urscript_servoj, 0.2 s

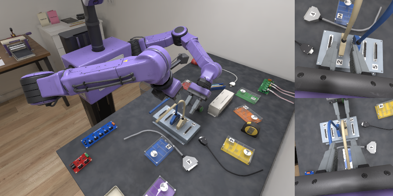R joints 127 28 74 71 113 96 -74, 556 -52 301, 3 53 -85, 100 -6 0, 30. L joints 114 41 62 83 134 71 -93, 568 93 128, -4 -71 -70, -100 7 0, 30. Torso joints 619. Base. Camera 768 -433 681, -49 56 -67, 76 65 -1
servoj([2.2174, 0.4873, 1.2854, 1.2350, 1.9809, 1.6669, -1.2842]) # right
rq_move(173) # right
servoj([1.9851, 0.7076, 1.0801, 1.4450, 2.3325, 1.2395, -1.6185]) # left
rq_move(174) # left
set_torso([0.619])
set_base([0.000, 0.000, 0.0000])

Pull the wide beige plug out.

servoj([2.2179, 0.4890, 1.2856, 1.2372, 1.9809, 1.6656, -1.2831]) # right
servoj([1.9805, 0.7032, 1.0809, 1.4448, 2.3340, 1.2313, -1.6151]) # left
set_base([0.000, 0.000, -0.0004])
